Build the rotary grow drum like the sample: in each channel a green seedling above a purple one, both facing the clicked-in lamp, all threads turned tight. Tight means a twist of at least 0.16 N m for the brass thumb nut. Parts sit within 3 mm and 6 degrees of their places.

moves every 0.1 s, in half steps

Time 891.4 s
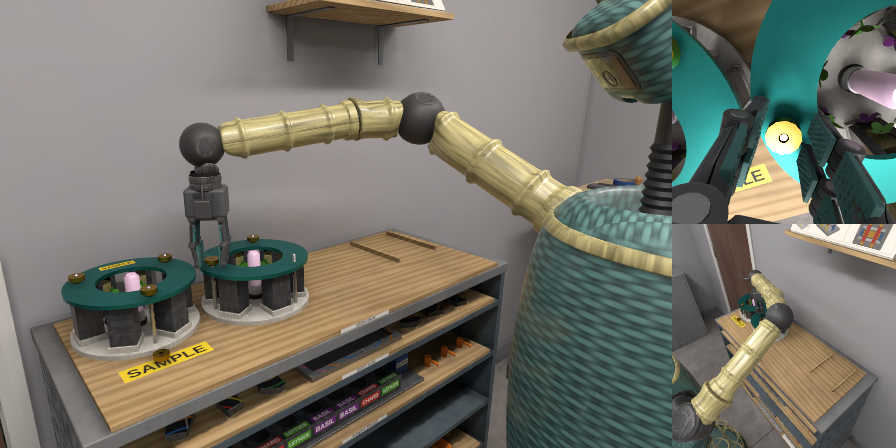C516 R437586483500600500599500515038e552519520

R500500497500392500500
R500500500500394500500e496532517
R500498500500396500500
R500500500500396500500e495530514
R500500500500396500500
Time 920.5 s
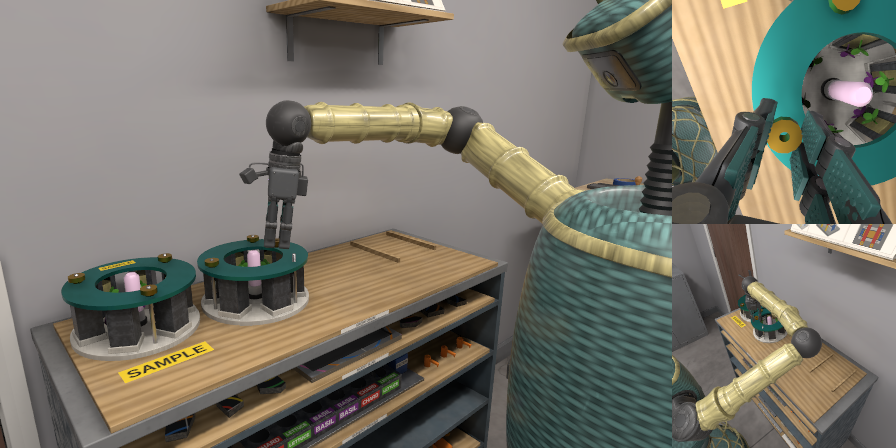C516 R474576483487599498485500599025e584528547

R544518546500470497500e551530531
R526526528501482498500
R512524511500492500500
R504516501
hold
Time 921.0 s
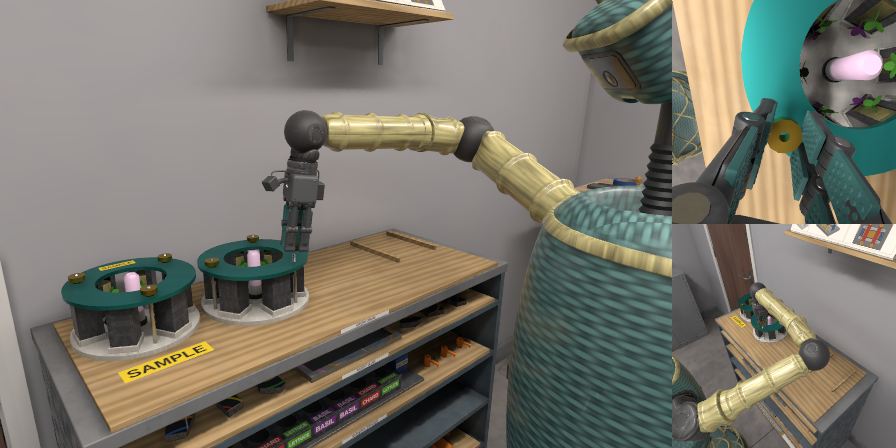C516 R481581490488599496470500595025e592534552

hold
hold
R496500499501500498500
R496502499502498497500
R497504498
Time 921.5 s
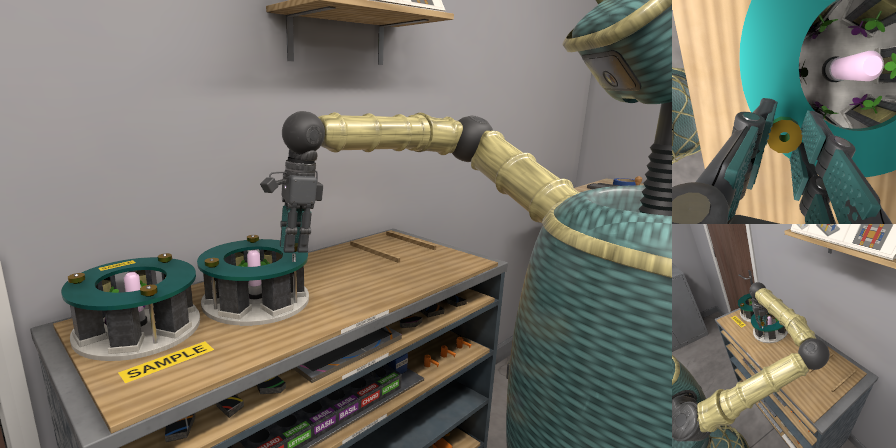C516 R480582490489599497469500595025e591534551

R500506497
R500506500
R500506500
R500508500
R500508500
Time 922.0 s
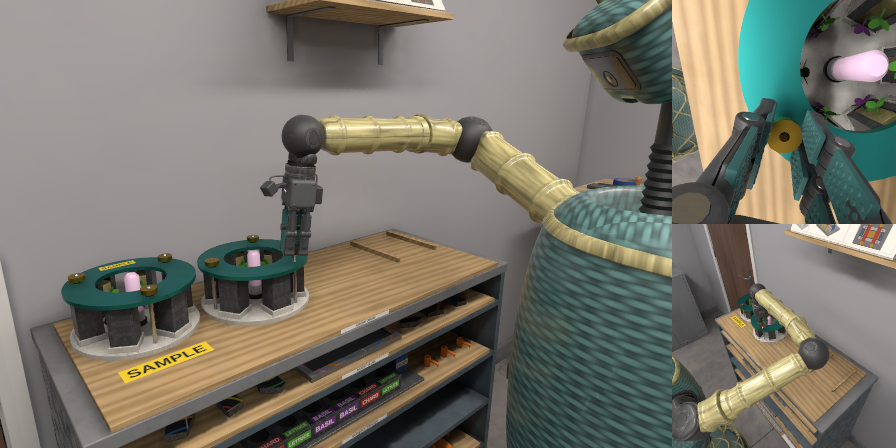C516 R480583490489599497469500595025e591534551

R498508499
hold
hold
hold
R500504497
R500510497500508500500
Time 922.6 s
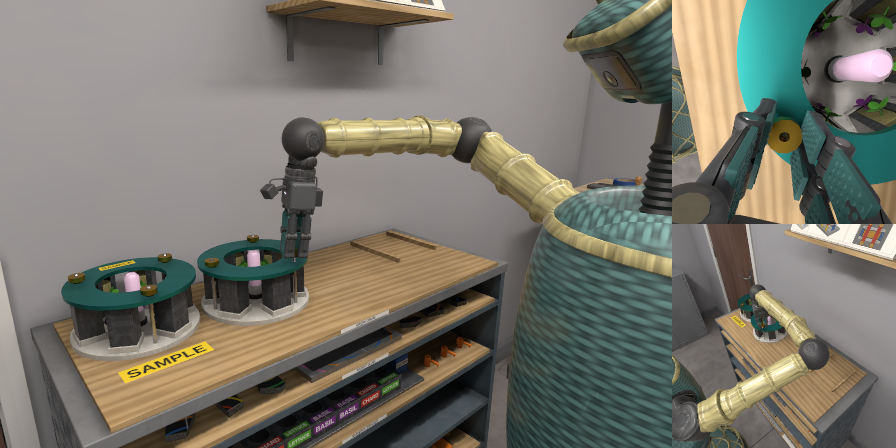C516 R480585490489599497470500595025e591534551

R498510499500542500500e498498499
R498506499500580500500e499480492
R498502499499598502500
R498502499500602503500e496462482
R498502499500600500500
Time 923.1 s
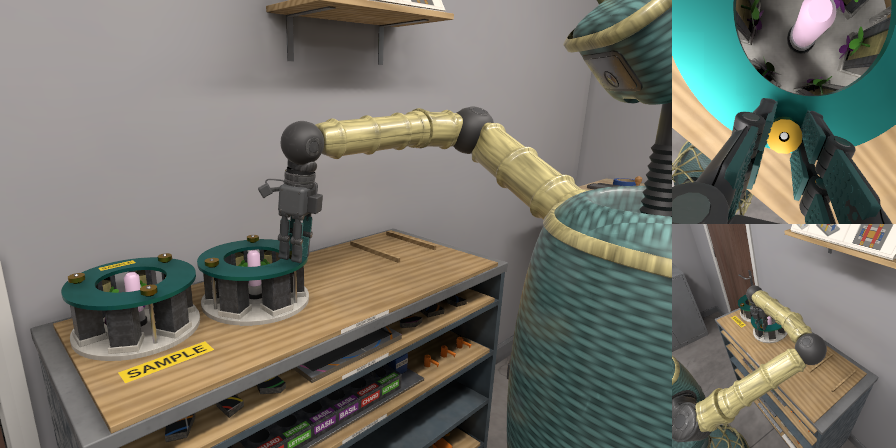C516 R480586490490599505546500589025e590528549

R497502500500600500500e486464478
R497502500502600501500e483468478
R497502500502602501500
R497502500502606501500e484462474
R497502500502608501500
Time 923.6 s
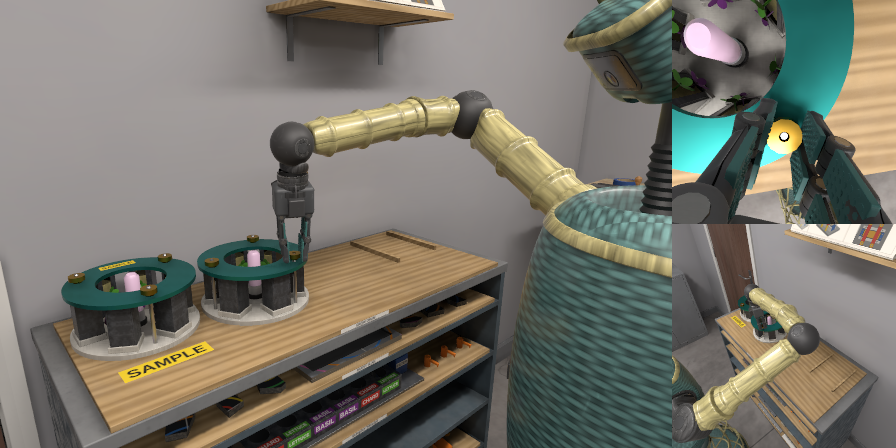C516 R480586490499599511599500512025e586518542

R499502502502608501500e484466474
R499502502502610501500
R499502502501610498500e489470475
R499502502501610498500
R499502502501614498500e496470478
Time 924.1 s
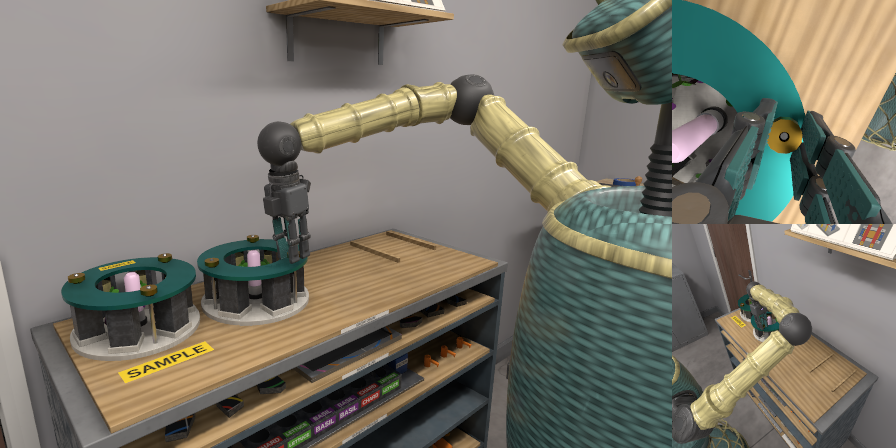C516 R480586490509599506561499421025e583509535

R500502503503616500500
R502502501503616500500e505468479
R502502501501616498500
R502502501501616498500e512464476
R502502501501614498500
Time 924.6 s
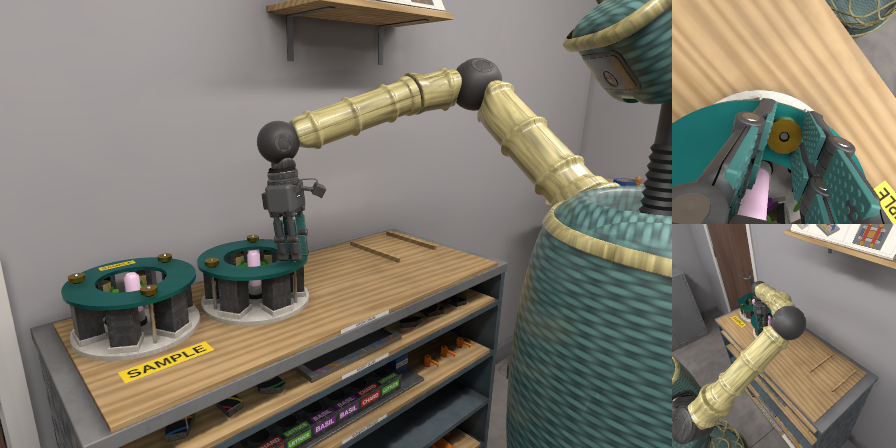C516 R480586490510599494457499409025e585500530

R503502500501614498500e517458473
R503502500501616498500
R501502498501616498500e518450461
R501502498501616498500
R501502498501614498500e513442443
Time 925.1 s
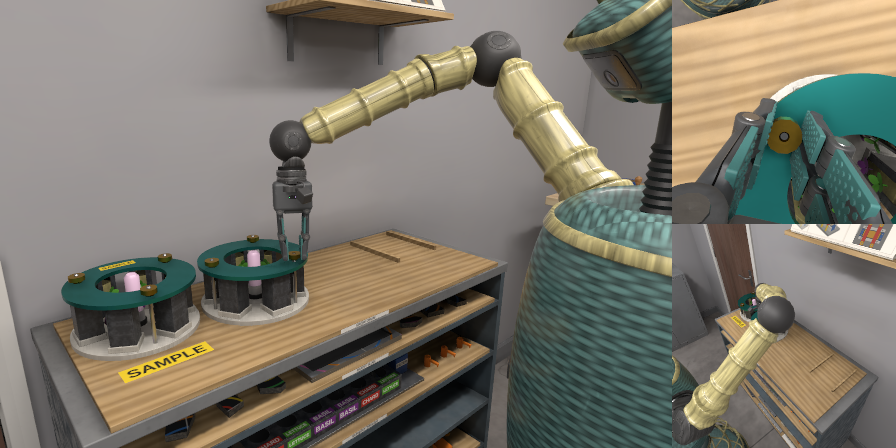C516 R480586490500599488400499496025e590487520

R501502498501614498500
R500502497501616498500e503436419
R500502497501616498500
R500502497498616499500e489436391
R500502497501616498500e480440380
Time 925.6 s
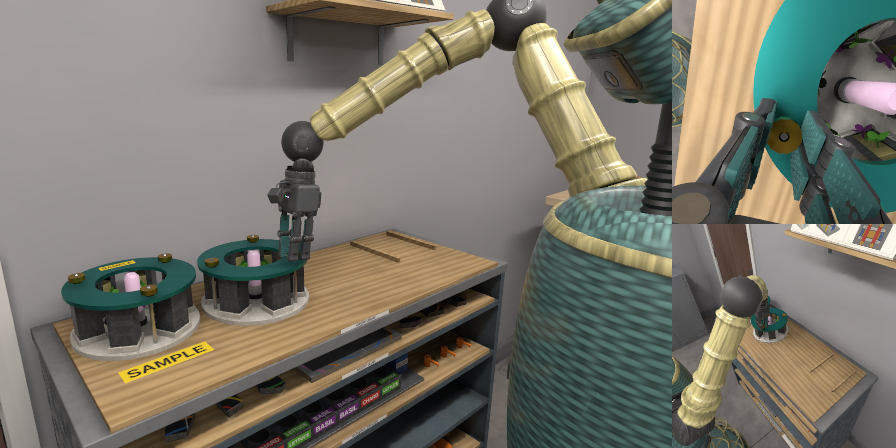C516 R480586490490599494450500587025e591470497

R498502496501612498500
R500502497501580498500
R498502499500534500500
hold
hold
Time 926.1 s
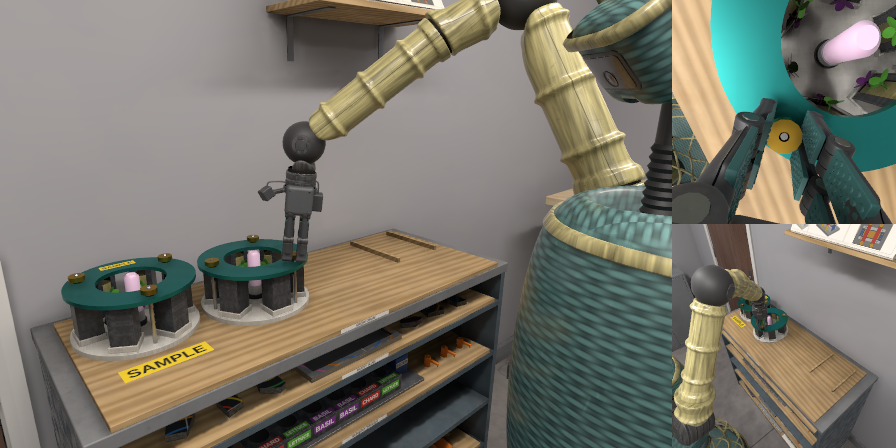C516 R480586490489599500495500600025e587462477

R498502499500498500513
hold
hold
hold
R500498497500484500500e507506522
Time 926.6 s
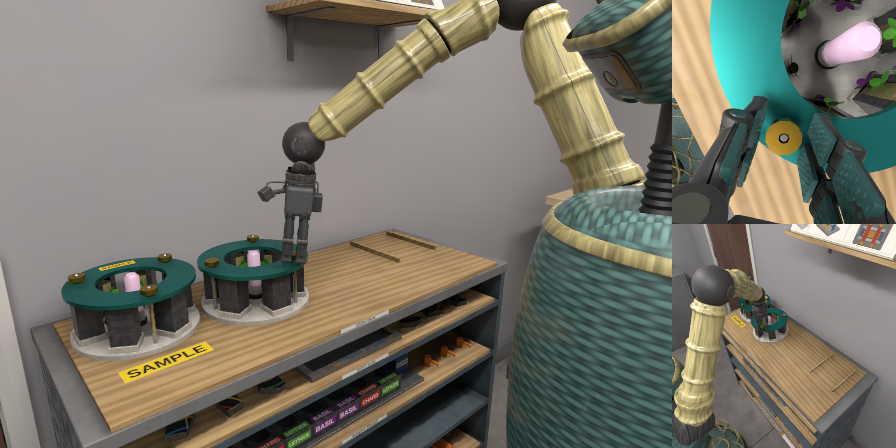C516 R480586490489599499493500600038e587463477

R500500497501440498500e517524573
R500500500501400498500
R500502503500384497500e519556622
R500500500501382498500
R498500499501382498500e506564602
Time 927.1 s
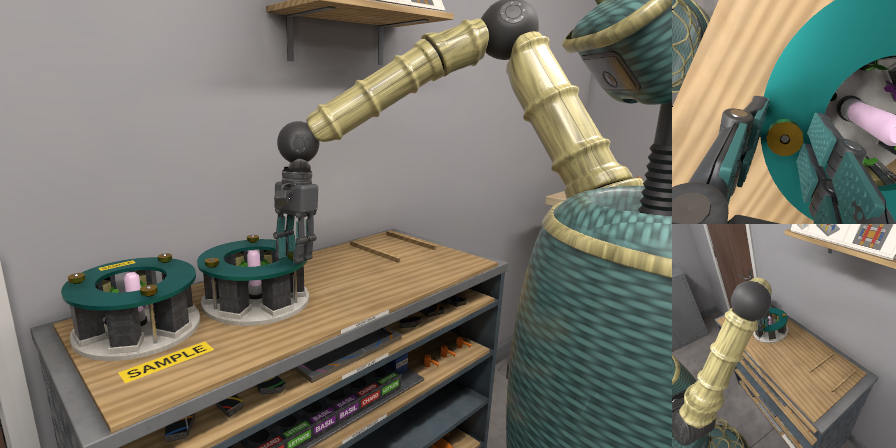C516 R480586490495600493415499552038e591474503

R501500498501382498500
R502502501500382500500e494564577
R501500498500380500500e493562566
R498500499502382501500e488558555
R498500499502382501500
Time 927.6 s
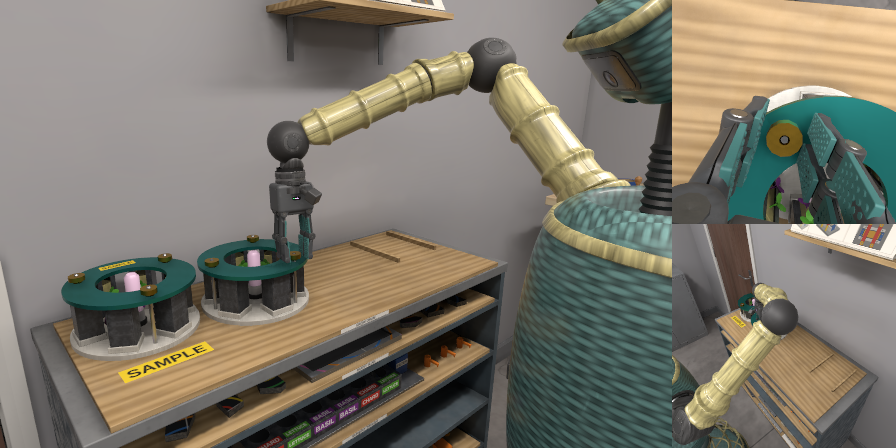C516 R480586490503600493416499446038e589490523

R500500500502382501500e488550541
R501500498502382501500
R500502500502384501500e492546536
R498500499500386503500
R500500500499388502500e497542532
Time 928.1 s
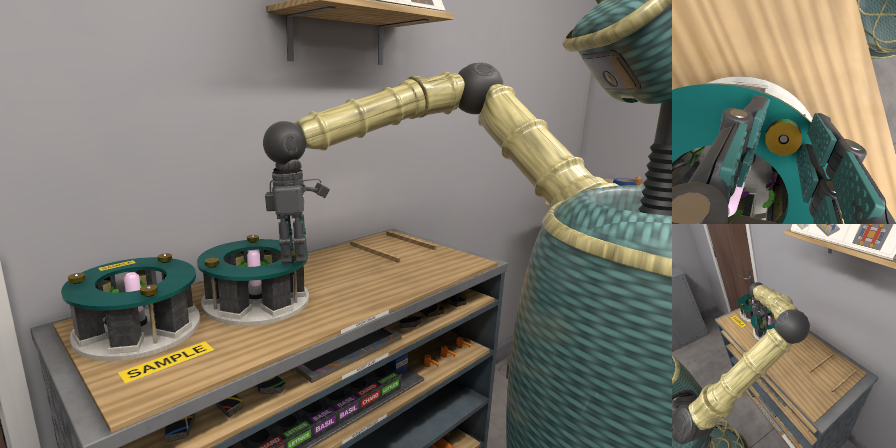C516 R480586490505600500510500401038e587503532

R500500500499388502500
R498502499499390502500e500540527
R498500499499392502500e500542527
R500500500499392502500
R500500500499392502500e501540526
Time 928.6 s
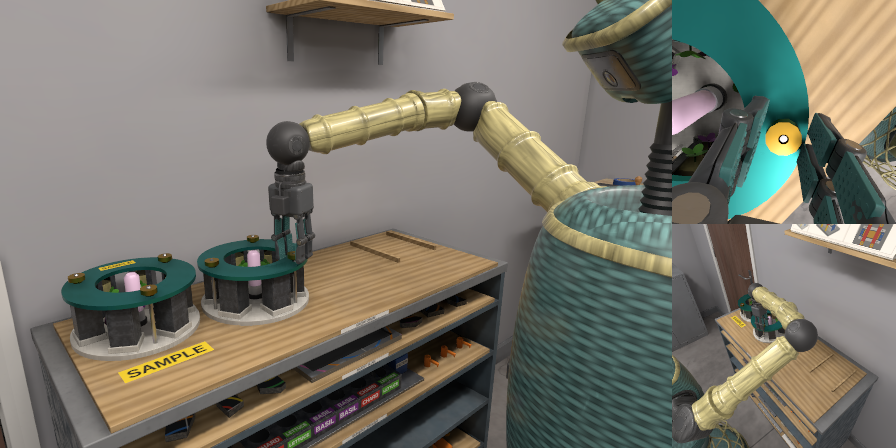C516 R480586490502600503591500458038e587513540

R500500497499394502500
R500502500498396499500e499540522
R500500500498396499500
R498500499497396500500e499538519
R500500497498398499500
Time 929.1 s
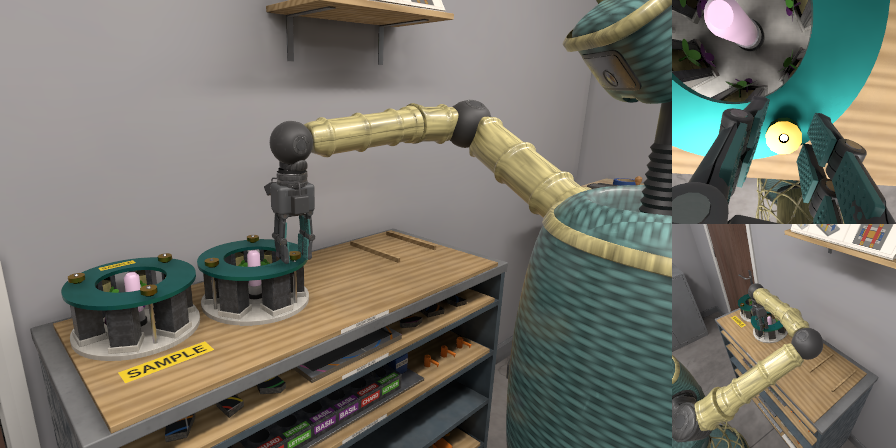C516 R480586490499600501585500553038e587524546

R500502500498398499500e495536514
R498500499498396499500
R500500500498396499500e492534511
R501498498500398497500e490534510
R501502498501416498481
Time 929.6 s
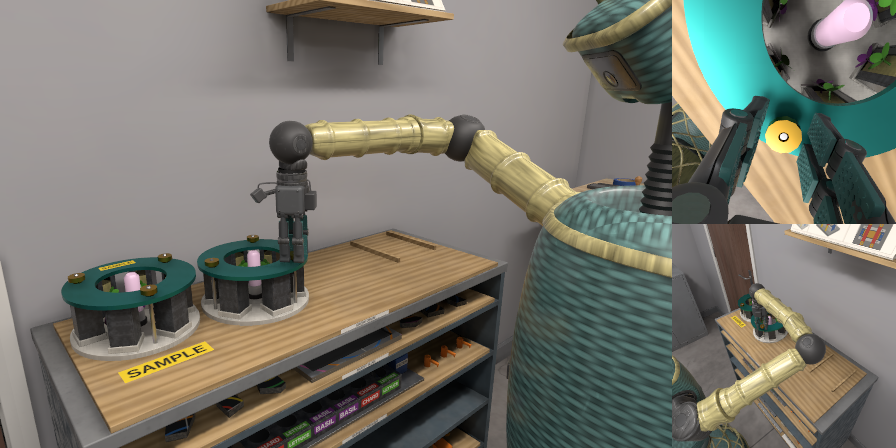C516 R480586490500600500514500599038e585533549

R498500499500458500500
R498498499500488500500
R500498500
R500498500500520500500
R500498500500562500492e502488497
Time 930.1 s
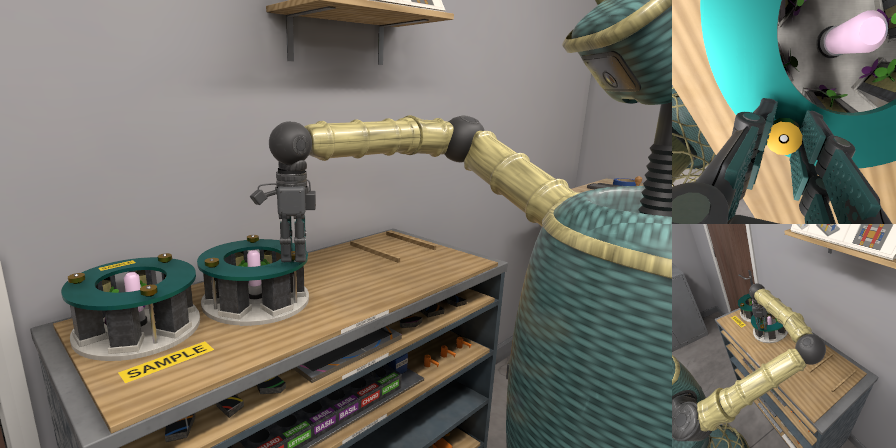C516 R480587490500600500506500600025e585533549

R500498500500592500500
R500498500500602500500e505470489
R500498500500604500500
R500498500500604500500e505470489
R500498500500602500500
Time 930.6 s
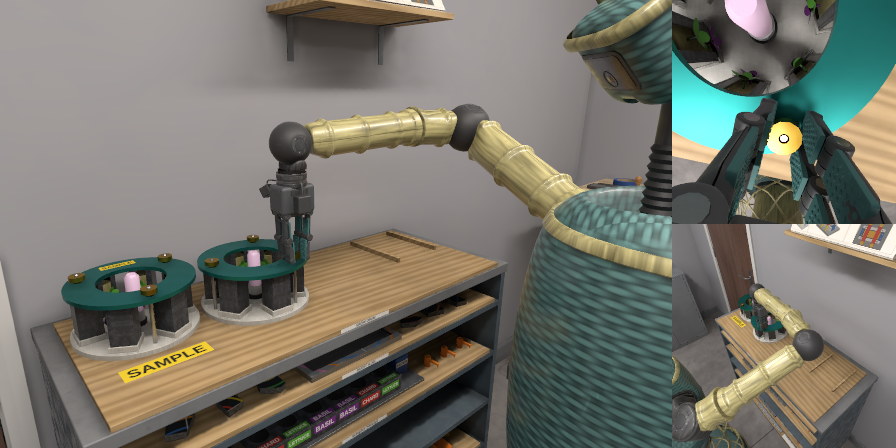C516 R480587490500600500586500552024e586526546

R500498500500602500500e505466486
R500498500500604500500
R500498500500606500500e504466483
R500498500501606498500
R500498500500606500500e505462479
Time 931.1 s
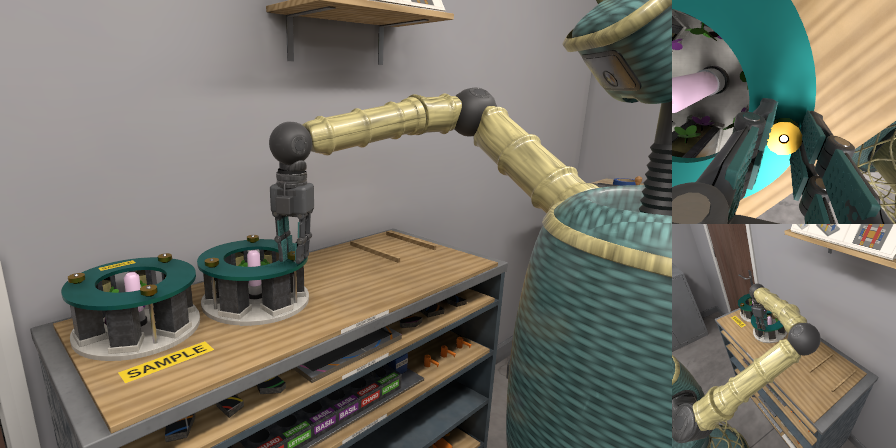C516 R480587490500600499590500457024e588516542

R498498499501608498504e503462478
R498498499501608498500
R500498500500608500500e504458473
R500498500500608500500e503462475
R500498500500608500500
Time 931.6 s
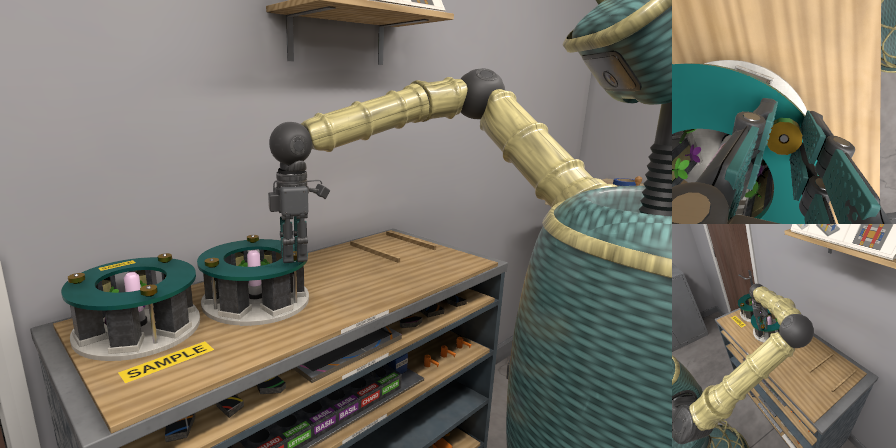C516 R480587490500600500511500401024e589506536

R500498500500608500500e501452464
R498498499501608498500e499454463
R498498499501610498500e498452457
R500498500500614500500
R500498500500614500500e498446447
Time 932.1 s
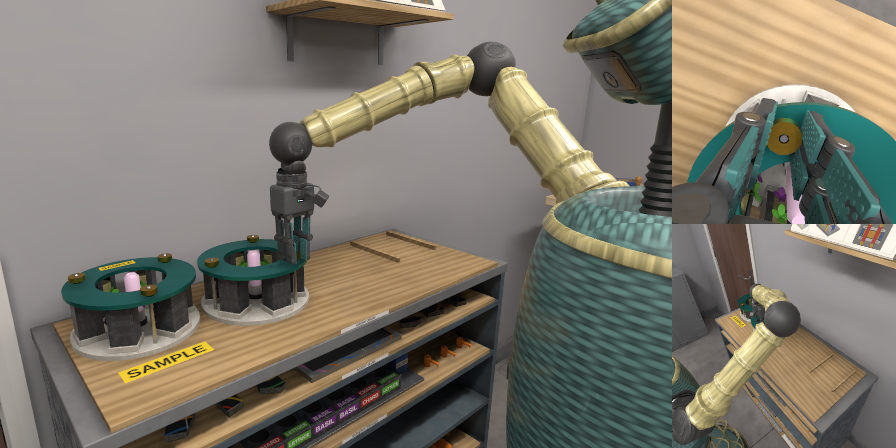C516 R480587490500600500419499441024e590492524

R500498500501614498500e495450448
R500498500501616498500
R498498499501618498500e491444430
R498498499501618498500
R500498500501618498500e487448418
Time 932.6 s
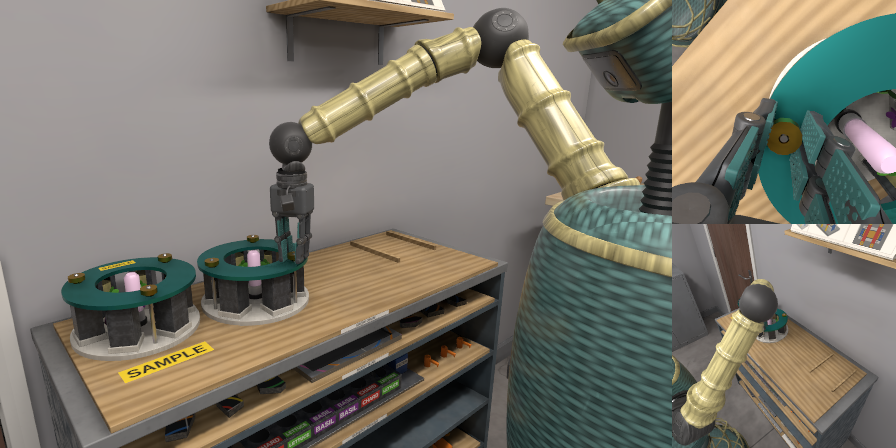C516 R480587490500600499411500545024e588478507

R500498500501618498500e484452412
R500498500501614498500e480456410
R500498500501600498500
R500498500501586498500e480470427
R500498500501570498500e479476426
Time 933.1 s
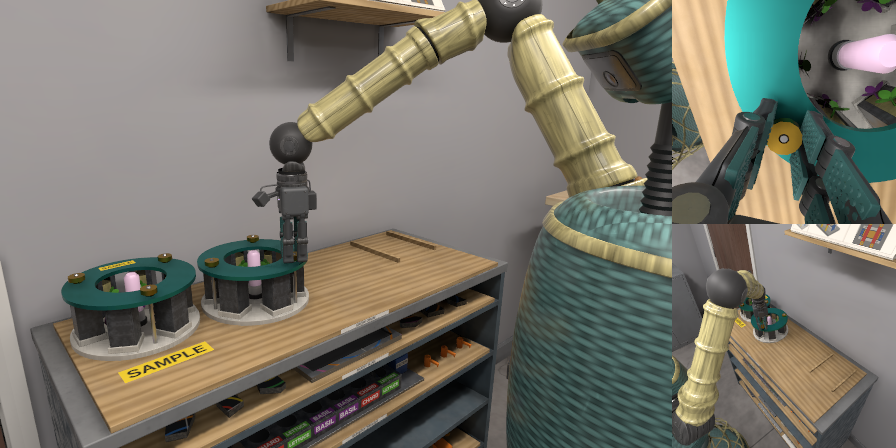C516 R480587490499600499484501599024e584467485

R500498500501538498500
R500498500501512498500
R500498500
hold
R500498500500498500513
